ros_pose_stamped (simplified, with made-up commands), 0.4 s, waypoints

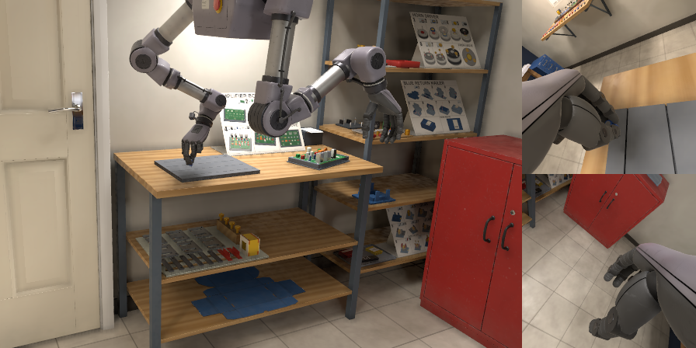R 313 -288 283, -21 -5 -98, 98 0 -21, 60, tips 15 9 125, 24 84 126, 5 84 125, -14 85 122, -36 84 110. L 13 365 72, 0 0 -100, 85 52 0, 3, tips 15 -37 124, 21 -54 125, 5 -57 125, -12 -42 56, -28 -39 51. Base. Camera -716 -1381 564, 49 83 -27, 87 -50 6
right_pose: {position: {x: 0.3130, y: -0.2876, z: 0.2833}, orientation: {x: -0.701, y: -0.704, z: 0.093, w: 0.055}}
right_gripper: {position: 0.0600}
right_thumb: {thumb_x: 0.0153, thumb_y: 0.0092, thumb_z: 0.1246}
right_index: {index_x: 0.0239, index_y: 0.0842, index_z: 0.1257}
right_middle: {middle_x: 0.0050, middle_y: 0.0842, middle_z: 0.1253}
right_ring: {ring_x: -0.0142, ring_y: 0.0848, ring_z: 0.1217}
right_little: {little_x: -0.0359, little_y: 0.0844, little_z: 0.1095}
left_pose: {position: {x: 0.0135, y: 0.3646, z: 0.0723}, orientation: {x: -0.489, y: -0.872, z: -0.001, w: 0.003}}
left_gripper: {position: 0.0033}
left_thumb: {thumb_x: 0.0154, thumb_y: -0.0370, thumb_z: 0.1241}
left_index: {index_x: 0.0210, index_y: -0.0538, index_z: 0.1253}
left_middle: {middle_x: 0.0050, middle_y: -0.0569, middle_z: 0.1252}
left_ring: {ring_x: -0.0117, ring_y: -0.0422, ring_z: 0.0560}
left_little: {little_x: -0.0276, little_y: -0.0393, little_z: 0.0511}
base: {forward: 0.0000, left: 0.0000, turn_left: 0.000}

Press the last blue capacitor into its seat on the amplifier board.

right_pose: {position: {x: 0.3133, y: -0.2868, z: 0.2834}, orientation: {x: -0.701, y: -0.705, z: 0.092, w: 0.055}}
right_gripper: {position: 0.0602}
right_thumb: {thumb_x: 0.0154, thumb_y: 0.0088, thumb_z: 0.1245}
right_index: {index_x: 0.0240, index_y: 0.0844, index_z: 0.1257}
right_middle: {middle_x: 0.0050, middle_y: 0.0837, middle_z: 0.1253}
right_ring: {ring_x: -0.0146, ring_y: 0.0855, ring_z: 0.1217}
right_little: {little_x: -0.0358, little_y: 0.0843, little_z: 0.1097}
left_pose: {position: {x: 0.0494, y: 0.3828, z: 0.0808}, orientation: {x: -0.377, y: -0.921, z: -0.094, w: 0.035}}
left_gripper: {position: 0.0000}
left_thumb: {thumb_x: 0.0174, thumb_y: -0.0531, thumb_z: 0.1181}
left_index: {index_x: 0.0201, index_y: -0.0450, index_z: 0.1219}
left_middle: {middle_x: 0.0050, middle_y: -0.0481, middle_z: 0.1211}
left_ring: {ring_x: -0.0116, ring_y: -0.0422, ring_z: 0.0559}
left_little: {little_x: -0.0272, little_y: -0.0390, little_z: 0.0519}
